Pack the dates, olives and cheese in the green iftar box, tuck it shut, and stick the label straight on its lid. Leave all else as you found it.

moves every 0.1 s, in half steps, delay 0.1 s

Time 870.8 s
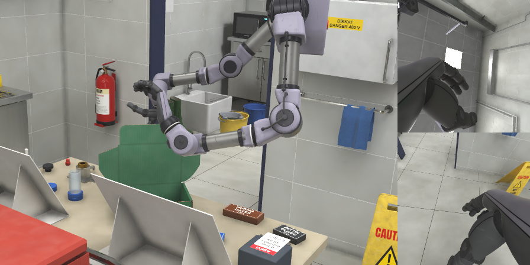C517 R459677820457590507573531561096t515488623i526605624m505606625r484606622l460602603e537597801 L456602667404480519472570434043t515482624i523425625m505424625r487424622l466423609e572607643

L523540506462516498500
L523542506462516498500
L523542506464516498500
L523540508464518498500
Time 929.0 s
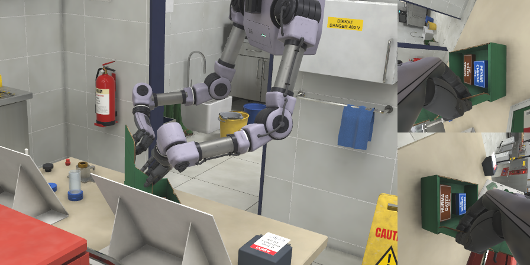C517 R449664717446579470570521432000t515539623i521552624m505554625r489554621l471551609e526615779 L468664647439579499474478406000t515461624i521448626m505447624r489447621l471450609e564611643

R517498482498538500500 L506500523500460500500l499501500
R517498482498538500500 L504500525500460500500l499501500
R515498480500540502500 L502500525500462502500l499502500
R516500478500540502500 L502500527500462502500m500506497l499501500
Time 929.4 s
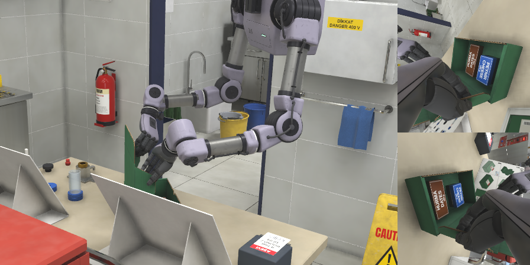C517 R453664714440579488545521413000t515539623i521552624m505553625r489553620l471551609e537617776 L469664651442579480504479402000t515461624i521448626m505447624r489447620l471451609e572614649

R512498478500538500500t503520491i499489495m500493496r500499500 L500500526500462500500t503478491i499514494m500504498r500501500
R509498481500534500500t501507498i500496499m500498499r500500501 L498500524500466500500t501493497i500505498m500501499r500500501
R507498481500528502500t500499500i500501500m500501500r500501500l500501500 L497498520500472500500t500501500i500499500m500499500r500499500l500499500
R506500487500518502500r500501500 L500500512498482500500r500498500l500498500
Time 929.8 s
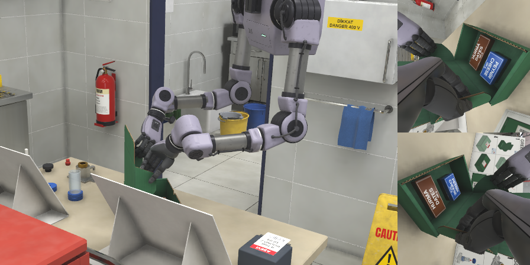C517 R454664711438579500527521406001t515537624i521552624m505553625r489553621l471551609e545617770 L470664655447579469525479405001t515462624i521447626m505447624r489447621l471451609e576616656

R503500494502510500500t500502500i500499500 L499500506498490500500
Rt500502499i500500499 Lt500498499m500499500
R500500500500500500500t500501499i500502500m500502500r500502500l500502500 Lt500499499i500498500m500498500r500498500l500498500
R500500502t500497499i501506500m500506500r499506500l499506500 L500500498500502500500t500503499i501494500m500494500r500495500l499495500
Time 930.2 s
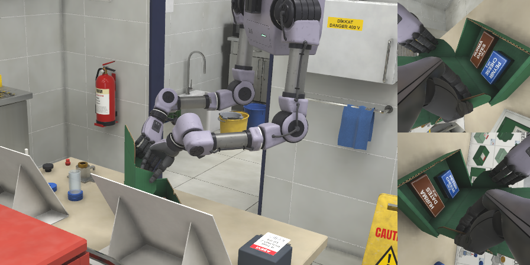C517 R454664710438579503522521405005t515535624i521554624m505555625r488555621l471553609e546617768 L469664656449579466529478407005t515465624i521446625m505445624r488445621l471448609e576617657

R499500506500496500500t500500499i500504501m500504500r500503500l499505500 L501500494500504500500t500500499i500496500m500497501r500497500
R499500506t500497500i500505501m500506501r500505500l499506500 L501500492500504500500t500503500i501494500m500495501r500495501l499494500
R497500508500496500500t500494500i501508501m500507501r499507501l498510500 L501498492500504500500t500506500i501493500m500493501r499493501l498490500
Rt500491500i501509501m500508501r499508501l498510500 Lt500509500i501492500m500492500r499491501l498492500
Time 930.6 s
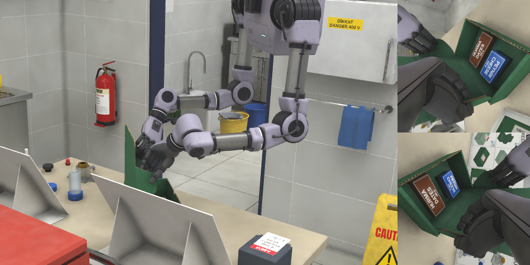C517 R454664712438579501524521405016t515530624i522560625m505562626r488562621l469560609e545617770 L470664654448579467527478406016t515470624i522439625m505439625r488439621l469441609e576616656

R497498504500498500500t500493500m500505500 L501500496500502500500t500508500l498492500
R500500502t500496500 Ll499495500
R500500502 Li500499500
hold
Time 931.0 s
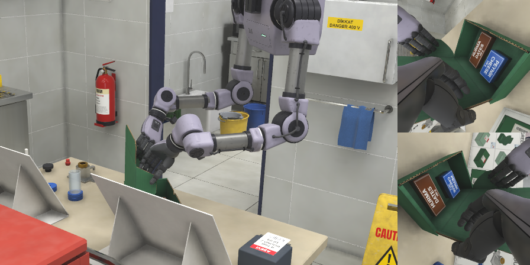C517 R454664712438579501525521406030t515522624i522566626m505567626r487567622l468567609e545617770 L470664654448579468526479406030t515479624i522433625m505433625r487433622l468432609e576616655

Rt500501500 Lt500498500
Rt500502500
R500498502t501500500i500504500m500503500r500504500l499504500 L502500500t501501500i500496500m500496500r500496500l499496500
R501494508500498502500t501497500i501506500m500506500r499506500l499506501 L505496495502500502500t501503500i501495500m500494500r500495500l499495500
R500486514498498502500t500499500i500503500m500503500r500503500l499503500 L510488489503500505500t501501500i500497500m500497500r500497500l499497500
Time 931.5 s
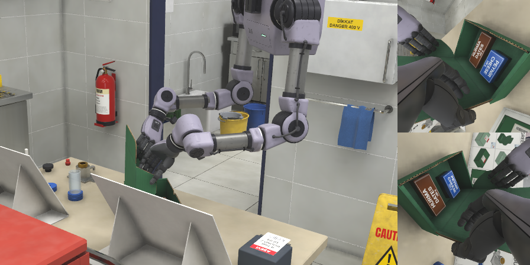C517 R454664712438578501525521406032t515522624i522569626m505569626r487569622l467570609e545617771 L470664654448579468526479406033t515479624i522431625m505431625r487430622l467430609e577616655

R499470522490500498500t500497500i500504500m500504500r500504500l499503500 L515470484509496507500t500503500i500497500m500497500r500497500l499497500
R496454526485504494500i500502500m500502500r500502500 L515454484517492509500
R490448527478510486500t500495500i500505500m500505500r500505500l499505500 L512442488527484508500i500498500
R484452522473516481500t500499500i500501500m500501500r500501500l500502500 L507436495534478505500t500499500
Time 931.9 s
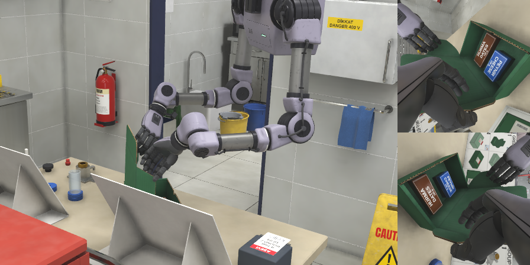C517 R454657717440580495525513404040t515518624i523573626m505573626r487574622l466574609e543618779 L473657651445579473530488405040t515482624i523427625m505427625r487427622l466426609e582615648

R476466521469522479500t500497500i500504500m500504500r500504500l499504500 L501438504540476504500t500498500
R473478518467524477500t499500500i500501500m500501500r500501500l500501500 L499446508542476505500
R472488514466524474500t500496500i500505500m500505500r500505500l499504500 L496452510542474505500
R470490509466524474500t500499500i500501500m500501500r500501500l500501500 L494454511540474504500t500499500
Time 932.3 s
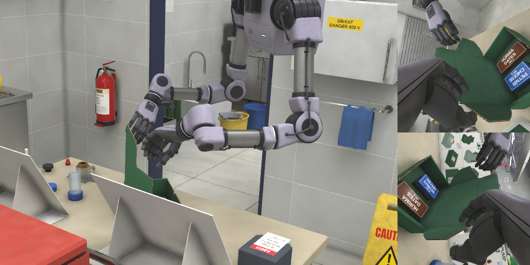C517 R449650721453587483507484402047t515515624i523577626m505577626r486578622l465578609e537617787 L473643652446583488548519414039t515481624i523427625m505427625r487426622l466426609e586613644

R471498504466524474500t500497500i500504500m500504500r500504500l499504500 L492456511540474504500
R468502497465524476500t500499500i500501500m500501500r500501500l500501500 L490460511542474505500t500499500i500501500m500501500r500501500l500501500
R469506493467524477500t500496500i500504500m500504500r500504500l499504500 L486464510542474505500t500496500i500503500
R471508491468524475500t500499500i500501500m500501500r500501500l500501500 L482466511540476504500t500499500i500501500
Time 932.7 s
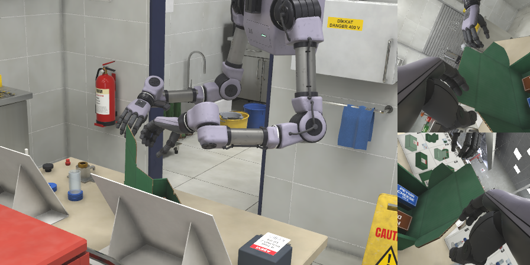C517 R443650720464588469489463408052t515513624i523580626m505580626r486580622l465581609e533616788 L471636655445584501560540431037t515480624i523427625m505427625r487427622l466426609e588613645

R472512487467524477500t500496500i500504500m500504500r500504500l499504500 L480468511540476504500
R474518484467524477500t500495500i500505500m500505500r500505500l500502500 L480468513542474505500t499500500r500501500
R480522483473522480500t500496500l500502500 L482470513542474505500
R484520483478516484500l500502500 L479472515541474507500t499500500i500501500l500501500
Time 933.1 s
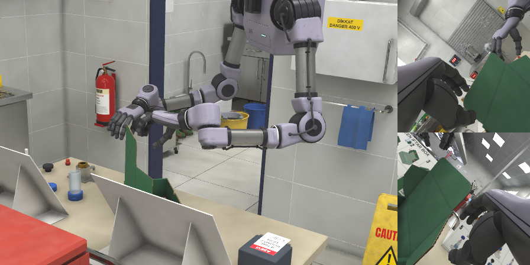C517 R438653717473585454466447422062t515508624i524585626m505585626r486585622l464584609e530616783 L467629658442580515569559458035t515478624i523428626m505428625r487428622l466427609e588615650

R492514489487510492500 L473484514540474506500m500501500
R497508495493506495500 L469494515540474504500
R498504498 L465502517540476504500t501500500
L467506515534478503500
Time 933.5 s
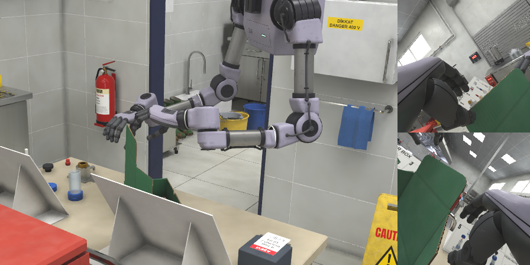C517 R437655715475582448458443430064t515508624i524586626m505586626r486586622l464586609e530616781 L460626662435571528572569493034t515478624i523429625m505429625r487428622l467428609e585617660

L472508512526482502500
L482506509518488501500
L491504505
hold
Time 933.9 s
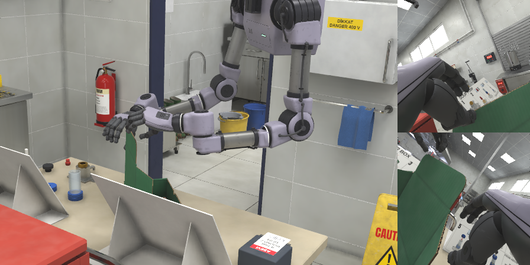C517 R436655715475582449458443430064t515508624i524586626m505586626r486586622l464586609e530616781 L456627664432566532572569510034t515478624i523429625m505429625r487428622l467428609e582618668

hold
hold
R502504498 L500504500t500499500r500501500l500501500
R503508496 L498512500t500496499i500503499r500502500l500502500
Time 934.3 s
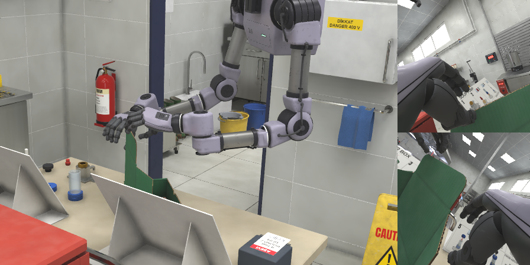C517 R436656715475582449458443430064t515508624i524586626m505586626r486586622l464586609e530616781 L456627664432566531571569510034t515478624i523429625m505429625r487428622l467428609e582618668

R505512495 L498524500t500499500i500501500m500501500
R507514493 L498532500500500502500t500497500i500502500r500502500l500502500
R507514493500502500500 L498538500t501489498i500506499m500503499
R505510495 L498538500t500499500i500502500m500502500r500503500l501502500
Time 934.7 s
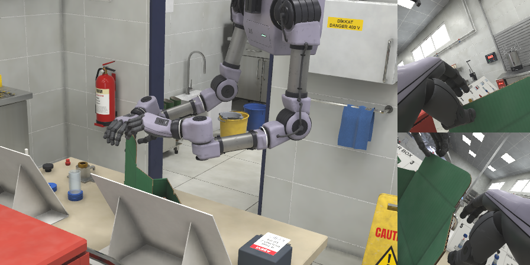C517 R438658713475582449458443430064t515508624i524586626m505586626r486586622l464586609e531616779 L456633664431565532571570510026t516473624i522433625m505430625r487431622l467430609e581618670

L498530500499500504500t499499501i500502501m500504501r500504500l501504500
L500522500499500506500t499500501i500502501r500505500l501505500
L502514502499500508500i500504500m500505500r500504500l501504500
L504506503498500510500t500497499m500502499r500505500l501505500
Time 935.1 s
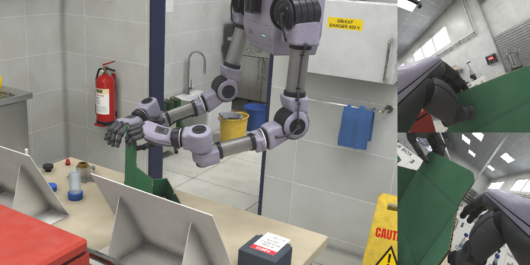C517 R438659713474582449457443430064t515508624i524586626m505586626r486586622l464586609e531616779 L455638664428562531567573509019t515470624i522436626m505435625r488437622l468436609e580618673

L506502503498500512500t501488497i499507498m500504499r500505500l501505500
L508504501498500512500t502478492i499513496m500506498r500504500l501504500
L510504502498500512500t503474489i499515494m500507497
L512504504498500512500t502479491
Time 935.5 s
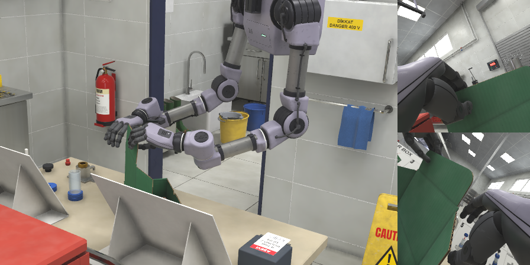C517 R438659713474582449457443430064t515508624i524586626m505586626r486586622l464586609e531616779 L457638664423556531561579508003t517459621i522440625m505442623r488441622l469440609e581618676

L514504504498500512500i499516494m500504499r500502500l500502500
R500500500 L517504505498500514500t501484493i499517494
L519506505497500518500t500484493i499518494r500503500l501502500
L521510507497500522500t500482493i498519493m500503500r500503500l501502500
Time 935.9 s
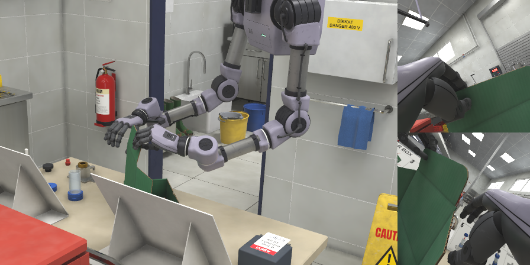C517 R438659713474582449457443430064t515508624i524586626m505586626r486586622l464586609e531616779 L461639665418548530552585507001t517458621i522440625m505444623r488444622l470442609e582618678

L523514510496502528500m500503499
L523518510495502532500i498520492m500504499r500502500l500502500
L521522507494502536500
L519528507494500536500
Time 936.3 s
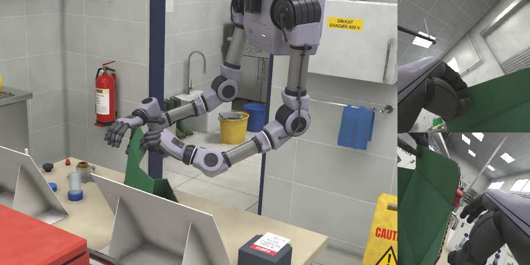C517 R438659713474582449457443430064t515508624i524586626m505586626r486586622l464586609e531616779 L465641667410532530535594505000t516456621i522440625m505445623r489446622l470444609e581617679

L515530504496500528500
L512532504497498520500m500505497
L508532501
L504532501500500502500t500490495i499516494m500505497
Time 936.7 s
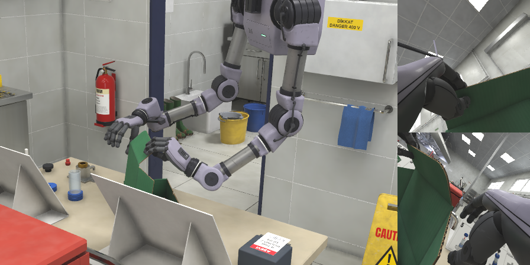C517 R438659713474582449457443430064t515508624i524586626m505586626r486586622l464586609e531616779 L467646667406518528520598503000t516454621i522441625m505443624r489445622l470445609e576617678

L500528498t500497499i500505499m500502500
L498524498t500501500i500499500m500501500
L500518500i500498500m500501500r500501499l500499500
L502514500t500499499i500499500r500503499l500501500
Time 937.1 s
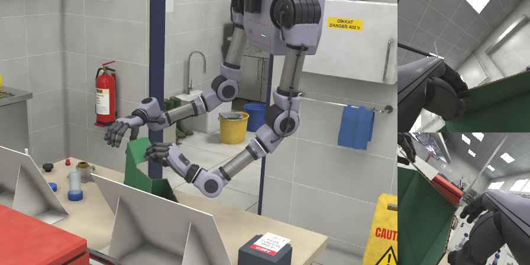C517 R438659713474582449457443430064t515508624i524586626m505586626r486586622l464586609e531616779 L468650667406518528519598503001t516456621i522440625m505441625r488442623l470443609e573617677

L502514500m500502499r500503499l500501500
L502516500t500501500i500498500m500500499r500501499l500499500
L504520501t500507501i501494500m500496499r500497498l499495499
L504524501i500498500m500498500r500499498l499494500
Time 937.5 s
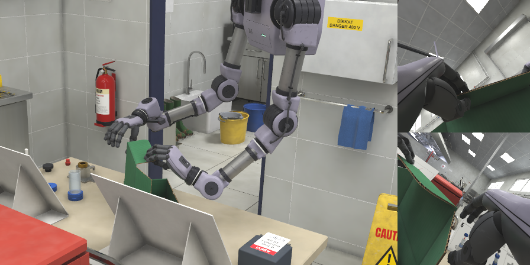C517 R438659713474582449457443430064t515508624i524586626m505586626r486586622l464586609e531616779 L468652667406518528519598503005t516458621i522437625m505439624r488439623l469440610e572617676

L502524500501502494500t500509502i500496500m500496500r500496498l499493499
L502522500t499507502i500498500m500497500r500497498l499494499
L502512500501500494500t499510502i501495500m500494500r499494498l498493499
L502498500503500492500t500506501i500498500m500497500r500498498l500498500
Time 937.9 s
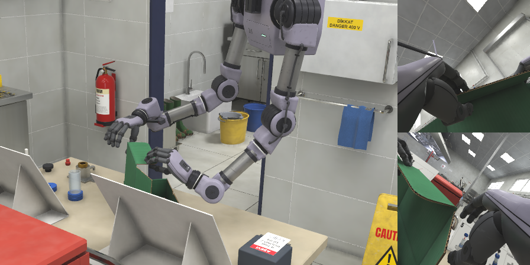C517 R438659713474582449457443430064t515508624i524586626m505586626r486586622l464586609e531616779 L469655667406520528521598503022t515469624i522432625m505431625r487430621l467431608e570617676

L502480500504502488500t500507501i500496500m500496500r500497499l499498501
L502466498503502484500t500504500r500500499l500500501
L501460492503502478500t500506500i500495500m500495500r500497500l499496500
L501458482504502472500t500503500i500498499m500499500r500500501l500498500
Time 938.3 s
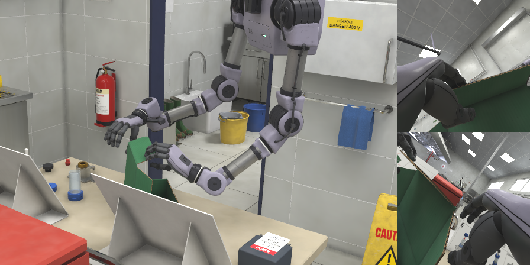C517 R438659713475582449457443430064t515508624i524586626m505586626r486586622l464586609e531616779 L469649667410531530534594505036t515477624i523426626m505425625r487427620l467428609e580618678

L501462466504500472500t500505500i500495499m500498500r500497502l499496500
L506470452502498474500i500497499
L509480445501500478500t500506500i500496500m500496500r500495500l499495500
L511486445499504482500t500503500i500500501m500498500r500498500l499497500
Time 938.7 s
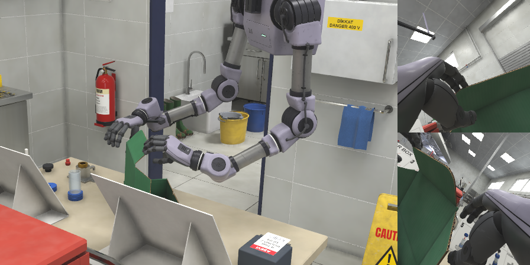C517 R438659713475582449457443430064t515508624i524586626m505586626r486586622l464586609e531616779 L470644658416546530549587506043t515481624i523422625m505424625r487424622l466424609e589617673

L504488452493508483500t500505500i500497501m500496500r500495500l499495500
L494490463487514480500t500502500i500499500m500499500r500498500l500498500
L487492470481518477500t500505500i500496500m500496500r500496500l499496500
L482496473479522476500t500502500i500499500m500499500r500499500l500499500
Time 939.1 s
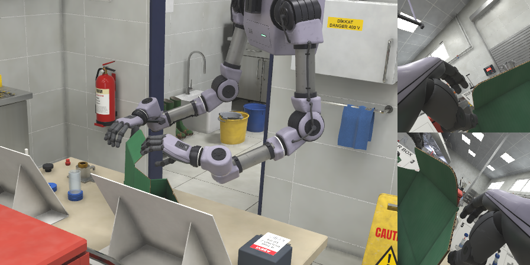C517 R438659713474582449457443430064t515508624i524586626m505586626r486586622l464586609e531616779 L470642650427560533562579494050t515485624i524419625m505420625r486420622l465420609e590616659

L475508476479522476500t500504500i500497500m500496500r500496500l499496500
L467520477479522476500t500502500i500499500m500499500r500498500l500499500
L461536478479520478500t500505500i500497500m500496500r500496500l499496500
L458548481481520481500t500501500i500499500m500499500r500499500l500499500
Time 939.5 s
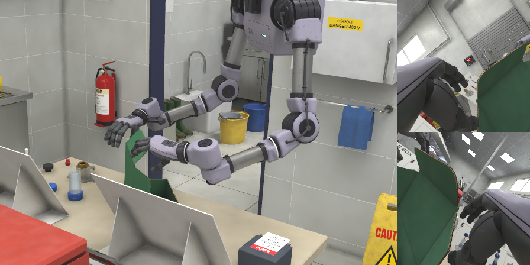C517 R438659713474582449457443430064t515508624i524586626m505586626r486586622l464586609e531616779 L463649645445577532571564470059t515490624i524416626m505417625r486416622l464415609e580615648

L463552492486514486500t500504500i500497500m500496500r500497500l500498500
L471548502491510491500l500498500
L483540507t500502500r500498500
L489524506r500499500
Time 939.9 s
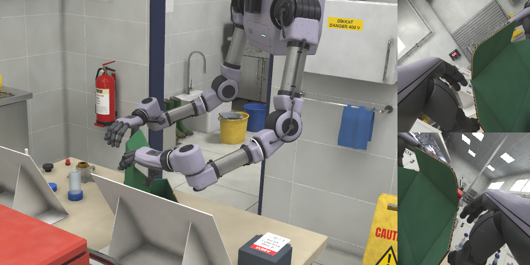C517 R438659713474582449457443430064t515508624i524586626m505586626r486586622l464586609e531616779 L458657645451581531572558462064t515493624i524414626m505414625r486414622l464413609e568613646

L497512506
L500504502
hold
hold
hold
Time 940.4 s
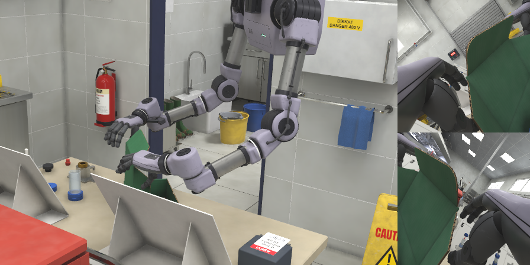C517 R438659713474582449457443430064t515508624i524586626m505586626r486586622l464586609e531616779 L457659645451582531572558462064t515493624i524414626m505414625r486414622l464413609e567613647

R505500495 L499500504
R510500489 L498502512
R515500482500502500500 L499502522500502500500
R520502477 L498502528498504500500
R524502474 L501500533
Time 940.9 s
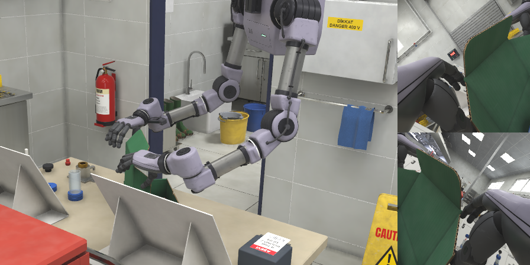C517 R441659710474582449457443430064t515507624i524586626m505586626r486586622l464586609e534617777 L457659649452582531572558461064t515493624i524414626m505414625r486414622l464413609e567614649

R524500474m500499500r500499500 L505502533500502498500m500501500l500501500
R526502476498500498500t501501500i500499500 L507504533505502497500t501499500
R524504479497498493500t502503500i500500499m500498499l500498500 L507504530507504497500t502497500i500501500m500502500r500502500l500501500
R523508483495496493500t502501500i500501499m500500499r500497500l501497500 L512508526507504495500t502496500m500501500r500503500l500502500
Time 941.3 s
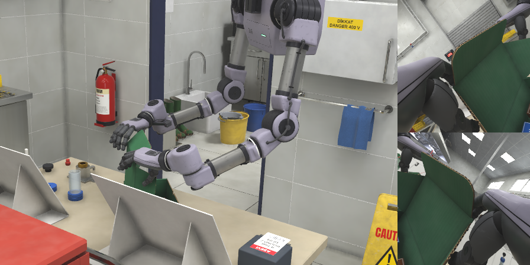C517 R445659705475582449456443430065t513506624i524586626m505586626r486586622l464586609e538617774 L458659655453582533572557461065t513494624i524414626m505414625r486414622l464414609e568615652

R526512492495496493500t502510500i500497500m500498500r500495500l501496500 L517512521507504495500t502486500i500506500m500503500r500505500l501504500
R531518499t503524498i499489500m500494500r500495500l501496500 L526518516t503473497i499513499m500506499r500505500l501505500
R534524505499498496500t504525498i499488500m500493500 L531522511t503479498i499509499m500505499
R533526509t504518498i499491499m500493499 L533526509t503482498i499511499m500507500r500503500l500502500
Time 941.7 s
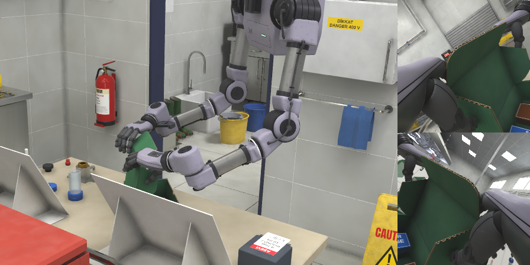C517 R451662704479582447456443431048t513517624i523579625m505581625r486581622l465581609e541617774 L462662659456582536573556461046t514481624i523421625m505419624r486419622l465419610e571616654

R531528509t502514498i499490499m500492499r500496500l501496500 L531530507t501487498i499513499m500508500r500505500l501505500
R529532509t500506499i499492499r501492500l502493500 L530534505t500491499i499511499m500507500r501508500l502508500
R527536508t500502500i500496500m500498500r501494500 L530536505t500497500i500506500m500503500r501506500l501506500
R525538508t500499500i500501500m500502500r500501500l500501500 L526538504t500501500i500499500m500498500r500499500l500498500
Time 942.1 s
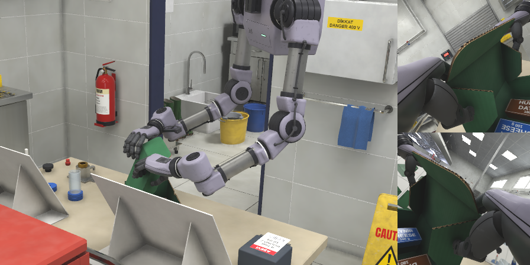C517 R457668706480582446455443431032t514527623i523574625m505573624r487574622l466574609e545618774 L469668660456582537573557461029t515471623i523427625m505428624r487427622l466427609e575616655

R523540508t501500500m500502500l499504500 L524540504i500499500m500498500l499496500
R519538509t501501500i500501500m500502500r500504500l499504500 L520536501m500498500r500496500l499496500
R515536510 L517528497
R508530513t501501500i500499500m500501500r500502500l500501500 L518510487t500499500i500501500m500499500
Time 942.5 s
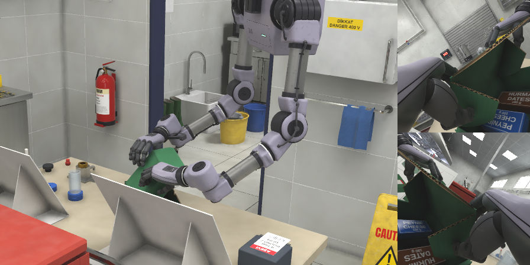C517 R461676708480582446456443431036t514525623i523577625m505575624r486578622l465578609e546618774 L473675660456582537573557461034t515474623i523424625m505425624r487423622l466422610e576616656

R504524515t501498500i500501500m500503500r500503500l499503500 L524490477500500498500t501500500i500500499m500498500r500498500l500498500
R502516512t501496500i500502500m500504500r500504500l499504500 L534466479503498494500t501504500i500495499m500494500r499494500l499495500
R503510509t500496500m500502500r500502500l500502500 L541448486506492491500t501501500i500499500m500498500r500498500l500498500
R501506504t500497500 L543440499508486487500t500507501i500497501m500496501r500497500l499497500
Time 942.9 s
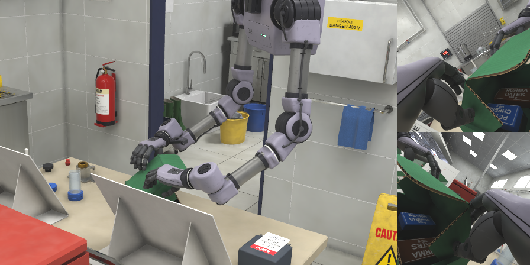C517 R461679710480582446456443431043t515522623i524583625m505578624r486581622l465582609e546618775 L479671656458583537575555463040t515476623i523422625m505421625r486419622l465419610e585616653

Rm500499500r500498500l500498500 L537440508511482481500t500507501m500499501r500499500l500499500
Rt501500500i500495499 L529444519512480478500t500510501i500495500m500495500r500496500l499495500
Rt500501500 L522450528514478478500t500504500i500499500m500499500r500499500l500499500
Ri499494500 L512468542515478480500t500505500i500497500m500496500r500497500l499497500
